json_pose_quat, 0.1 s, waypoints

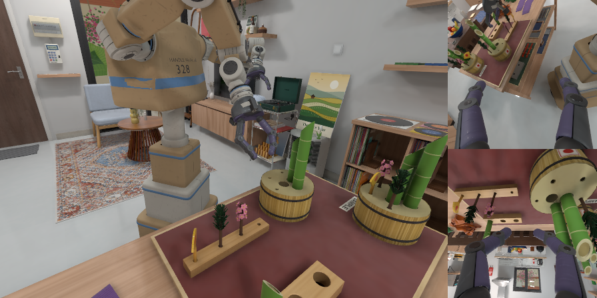R 457 -318 203, 48 -43 -76, 67 74 0, 38, tips 0 -27 146, 0 27 147. L 331 142 287, 11 -75 -65, -93 15 -33, 126, tips 0 75 146, 0 -74 147. Base. Camera 525 -825 421, -30 87 -39, 95 33 2
{"right": {"position": [0.457, -0.318, 0.203], "rotation": [0.321, 0.338, 0.876, -0.122], "gripper": 0.038, "thumb": [0.000, -0.027, 0.146], "index": [0.000, 0.027, 0.147]}, "left": {"position": [0.331, 0.142, 0.287], "rotation": [0.197, 0.536, -0.733, 0.370], "gripper": 0.126, "thumb": [0.000, 0.075, 0.146], "index": [0.000, -0.074, 0.147]}, "base": [0.000, 0.000, 0.000]}

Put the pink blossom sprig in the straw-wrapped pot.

{"right": {"position": [0.426, -0.381, 0.133], "rotation": [0.320, 0.336, 0.877, -0.121], "gripper": 0.039, "thumb": [0.000, -0.028, 0.145], "index": [0.000, 0.028, 0.146]}, "left": {"position": [0.331, 0.144, 0.287]}, "base": [0.000, 0.001, 0.000]}
